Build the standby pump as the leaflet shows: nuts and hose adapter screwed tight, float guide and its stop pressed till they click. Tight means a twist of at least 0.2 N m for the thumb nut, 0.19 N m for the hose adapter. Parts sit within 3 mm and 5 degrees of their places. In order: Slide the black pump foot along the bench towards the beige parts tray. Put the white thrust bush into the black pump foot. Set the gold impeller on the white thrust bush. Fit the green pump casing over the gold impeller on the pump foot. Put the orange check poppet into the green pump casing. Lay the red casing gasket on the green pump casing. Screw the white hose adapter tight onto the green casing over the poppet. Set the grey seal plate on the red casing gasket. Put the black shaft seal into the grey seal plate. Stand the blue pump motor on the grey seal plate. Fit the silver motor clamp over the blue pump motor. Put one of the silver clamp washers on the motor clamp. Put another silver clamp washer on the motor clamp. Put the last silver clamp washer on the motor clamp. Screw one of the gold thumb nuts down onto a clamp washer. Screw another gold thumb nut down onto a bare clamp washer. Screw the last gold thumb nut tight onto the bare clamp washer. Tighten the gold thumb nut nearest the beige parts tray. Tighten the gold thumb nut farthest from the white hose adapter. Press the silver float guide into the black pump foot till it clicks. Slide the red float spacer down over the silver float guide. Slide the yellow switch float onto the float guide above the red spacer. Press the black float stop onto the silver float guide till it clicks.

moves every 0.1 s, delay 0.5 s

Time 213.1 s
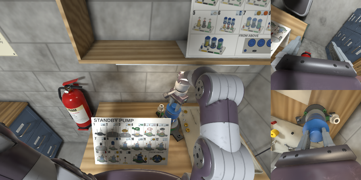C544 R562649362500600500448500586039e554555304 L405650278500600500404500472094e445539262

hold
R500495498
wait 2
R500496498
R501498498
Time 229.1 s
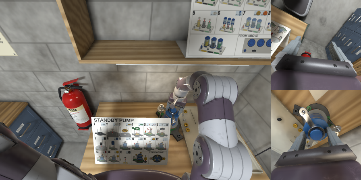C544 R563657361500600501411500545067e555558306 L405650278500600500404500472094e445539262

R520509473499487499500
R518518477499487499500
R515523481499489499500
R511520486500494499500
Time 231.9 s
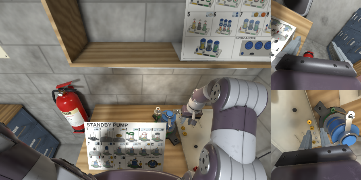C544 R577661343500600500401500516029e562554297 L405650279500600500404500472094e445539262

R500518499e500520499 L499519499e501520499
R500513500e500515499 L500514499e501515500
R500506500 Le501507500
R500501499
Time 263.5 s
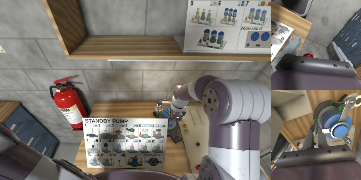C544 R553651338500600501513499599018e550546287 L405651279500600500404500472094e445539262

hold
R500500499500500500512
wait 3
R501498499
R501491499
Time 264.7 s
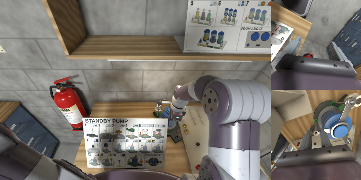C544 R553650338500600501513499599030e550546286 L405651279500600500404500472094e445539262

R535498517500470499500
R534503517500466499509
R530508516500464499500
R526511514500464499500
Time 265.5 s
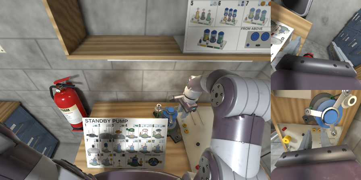C544 R571645347499600500465500594039e558548293 L405651279500600500404500472094e445539262

R513519514501464499500
R512519514501464499500
R510520516501464499500
R509520517501464499500
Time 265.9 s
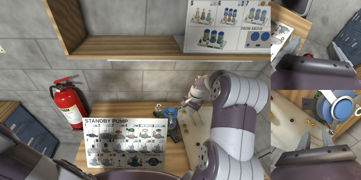C544 R580651353499600499421500562039e563554301 L405651279500600500404500472094e445539262

R508521519501464499500
R508522521501464499500
R508523523501464499500
R509524525501465499500
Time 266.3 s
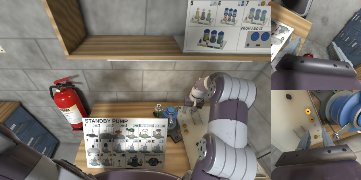C544 R585659359499600500401499512039e567562309 L405651279500600500404500472094e445539262

R511526528501470499500
R512525527501476499500
R511518521501486499500
R508511514
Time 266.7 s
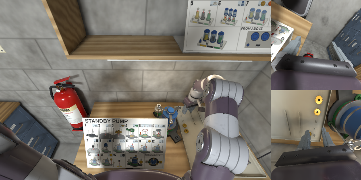C544 R589669368499600499409499459039e571573317 L405651279500600500404500472094e445539262

R504505506
hold
R500499499501500500500
hold
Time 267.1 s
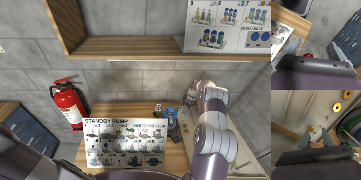C544 R594679379500600499433499426039e574588325 L405651278500600500404500472094e445539262

hold
R499504500
R499510499
R500515499
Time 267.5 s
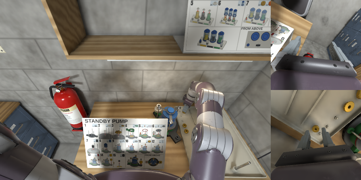C544 R596681382500600499434500425039e574590326 L405651278500600500404500472094e445539262

R500517499
R500516499
R500511499
R500505499
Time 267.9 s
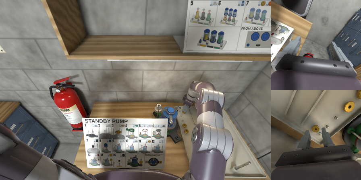C544 R596683382500600500434500425039e575592326 L405651278500600500404500472094e445539262

R500501499
hold
R500499499500500500461
hold
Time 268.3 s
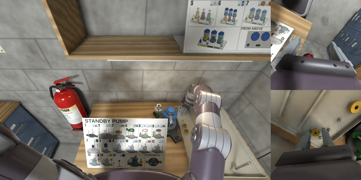C544 R596690382500600499434500425039e575597328 L405651278500600500404500472094e445539262

hold
hold
hold
hold
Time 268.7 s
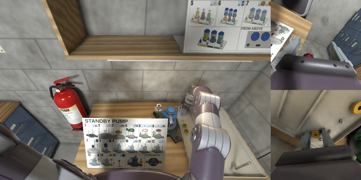C544 R596691382500600500434500425039e575597328 L405651278500600500404500472094e445539262

R499490499
R499480497501498500500
R499468492500488500500
R498461486500476500500
R495462481500468500500
R494467476499464500500
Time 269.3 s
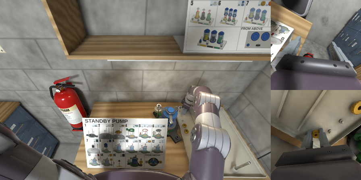C544 R596691382500600499434500425024e575596327 L405651278500600500404500472094e445539262

R493472476499463499500
R492475477499463499500
R491475479499462500500
R490474481500462500500
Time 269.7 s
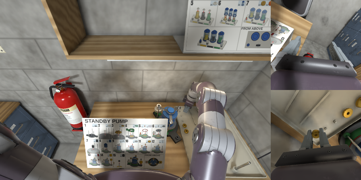C544 R595677378500600501454501411024e573582322 L405651278500600500404500472094e445539262

R488473483500463500500
R486471484499463500500
R482470487499463500500
R478471490500464500500
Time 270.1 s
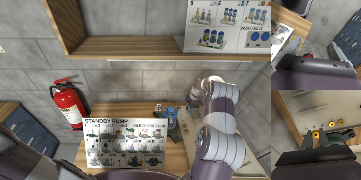C544 R592666369501600500507500400024e570569314 L405651279500600500404500472094e445539262

R472477496500469500500
R468484502499475500500
R472492506499485500500
R480498507
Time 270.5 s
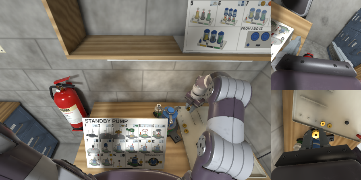C544 R586654362500600500559500419024e566559306 L405651279500600500404500472094e445539262

R490500504
hold
hold
hold
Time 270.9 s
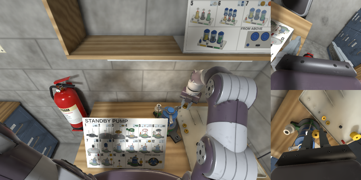C544 R575646362501600500587499451024e559555304 L405651279500600500404500472094e445539262

R500500499
R501502500
R502503501
R502504501
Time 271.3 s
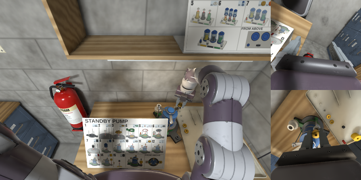C544 R571646363500600500588499452024e558555304 L405651279500600500404500472094e445539262

R501504500
R500504499
R500505498
R501503498
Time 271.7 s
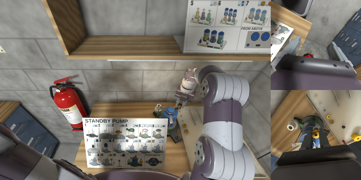C544 R571646363500600500588499452024e559556305 L405651279500600500404500472094e445539262

hold
R501499499
hold
hold
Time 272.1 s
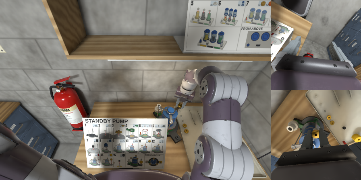C544 R571648364501600500588499452024e559556305 L405651279500600500404500472094e445539262

hold
hold
hold
R501499498500522501500
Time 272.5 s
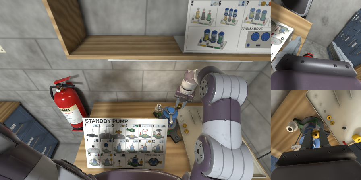C544 R571648364500600500588500452024e559556305 L405651279500600500404500472094e445539262

R501499498500545501500
R501499498500554501500
R501499498500555501500
R501499498500555501500
R500499498500554501500
R500499499500554501500
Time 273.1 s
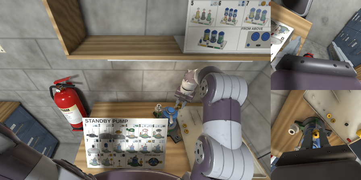C544 R571648364500600500568500426024e559556305 L405651278500600500404500472094e445539262

R500499499500554501500
R500499499500554501500
R501500499499554501500
R501500500500555501500
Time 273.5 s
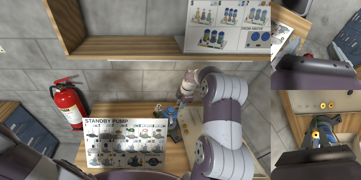C544 R571648363500600500492500400024e559556305 L405651279500600500404500472094e445539262

R501500500500555501500
R501500500500554501500
R501500500500554502500
R501500500500555502500
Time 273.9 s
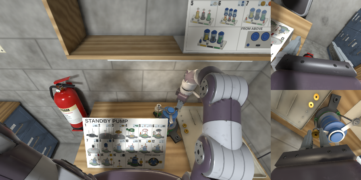C544 R571648363501600500422501438024e559556305 L405651279500600500404500472094e445539262

R502499500500555501500
R502499500500554501500
R502499500500554501500
R502499500500555501500
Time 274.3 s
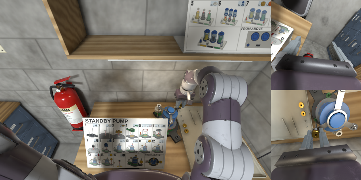C544 R571648363501600500401501515024e559556306 L405651279500600500404500472094e445539262

R502499500500555501500
R502499499500554500500
R503499499500554500500
R503499499500554500500
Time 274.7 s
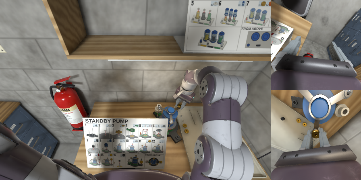C544 R571648363500600499444500583024e559556306 L405651279500600500404500472094e445539262

R503500499500555500500
R502500498500555501500
R502500498500554501500
R502500498499554501500
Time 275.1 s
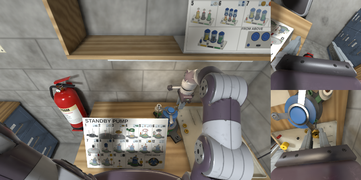C544 R571648364500600500523500597024e559556305 L405651279500600500404500472094e445539262

R502500498499551500500
R502500498499532500500
R502499498500511500500
hold
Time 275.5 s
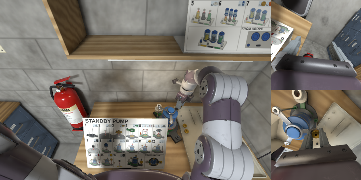C544 R571649364500600501587500549024e559556305 L405651279500600500404500472094e445539262

hold
R501499499
hold
hold
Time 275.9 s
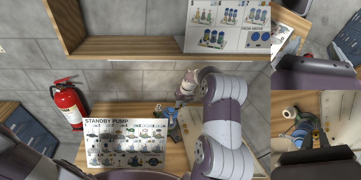C544 R571649364500600500600500502024e559556305 L405651279500600500404500472094e445539262

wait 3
R500499499
hold
R501499499500495500511
R501499498500475500500
R501500498500455500500
R501500498500446499500
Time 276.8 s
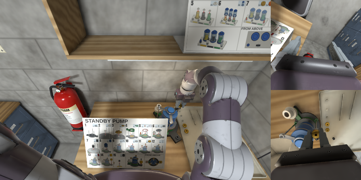C544 R571649364500600500600500502024e559556305 L405651279500600500404500472094e445539262

R501499499500445499500
R500499499500445500500
R500500499500445500500
R500499499501445500500
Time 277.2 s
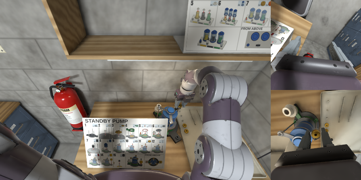C544 R571649364500600500596500528035e559556305 L405651279500600500404500472094e445539262

R500499499501445500500
R500499499500445499500
R500500499500445499500
R500499499500445499500
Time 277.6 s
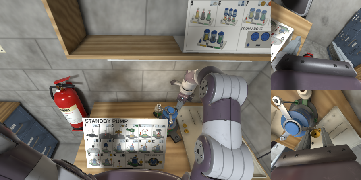C544 R571649364500600500544500590035e559556306 L405651279500600500404500472094e445539262

R500499499500445500500
R500499499500445500500
R501499499501445499500
R500499499501445499500
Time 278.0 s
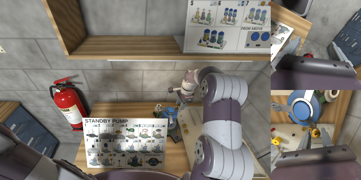C544 R571649364500600500463500593035e559556305 L405651279500600500404500472094e445539262

R500500499500445499500
R500500499500445499500
R500499499500445500500
R500499499500445500500
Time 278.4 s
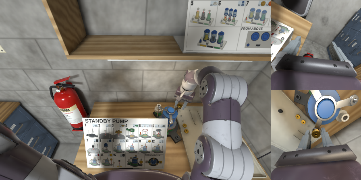C544 R571649364500600500406500535035e559556305 L405651279500600500404500472094e445539262

R501499499500445499500
R501499499501445499500
R500499499501445499500
R500499499500445499500
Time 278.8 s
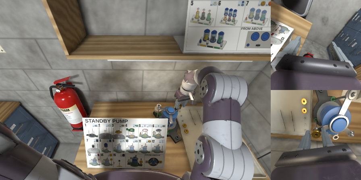C544 R571649364500600500411500455035e559556305 L405651279500600500404500472094e445539262

R500499499500445499500
R500500499501445500500
R500500499501445500500
R500499499500445499500
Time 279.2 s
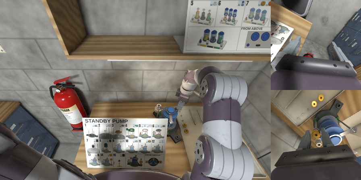C544 R571649363500600500474500404035e559556305 L405651279500600500404500472094e445539262

R500499500500450499500
R500499500500471500500
R500499499500491500500
hold
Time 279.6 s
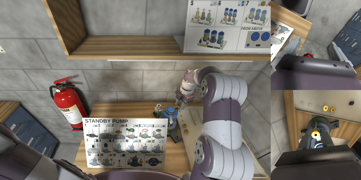C544 R571649363500600500554500416035e559556305 L405651279500600500404500472094e445539262

hold
R501499499501523501465
R501499499500546501500
R500499499500555500500
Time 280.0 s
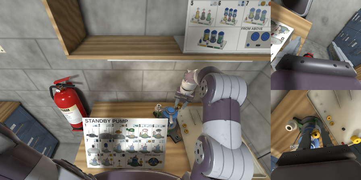C544 R571649364500600500591500458035e559557306 L405651279500600500404500472094e445539262

R501500499500555500500
R501500499500555501500
R501500499499555501500
R501500499499555501500
